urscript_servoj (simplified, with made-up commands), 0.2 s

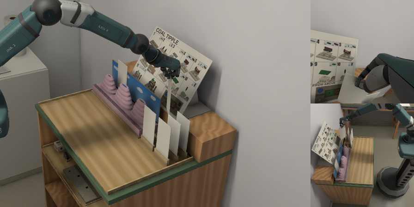R joints 6 42 79 12 32, 795 -49 330, 27 29 -92, 85 -51 9, 0, tips 16 39 124, 17 51 125, 6 44 67. Torso joints 807. Camera -8 -1338 1161, 42 73 -54, 89 -46 7
servoj([0.1073, 0.7370, 1.3750, 0.2067, 0.5513])
rq_move(255)
set_thumb([0.016, 0.039, 0.124])
set_index([0.017, 0.051, 0.125])
set_middle([0.006, 0.044, 0.067])
set_torso([0.807])

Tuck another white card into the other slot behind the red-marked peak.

servoj([0.0564, 0.6585, 1.3942, 0.2680, 0.5605])
set_thumb([0.016, 0.049, 0.120])
set_index([0.018, 0.041, 0.121])
set_middle([0.006, 0.044, 0.066])
